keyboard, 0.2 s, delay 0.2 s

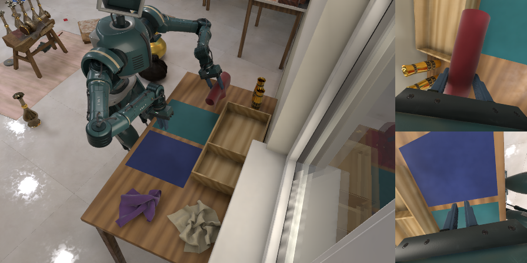R -98 982 866, 15 99 -8, -90 17 40, 16. L 163 956 1134, 46 86 -22, -78 50 36, 52. Base. Camera 1102, 5 76 65, 100 -6 0

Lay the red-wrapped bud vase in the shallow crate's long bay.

L> x6 B 0 -1 0.0
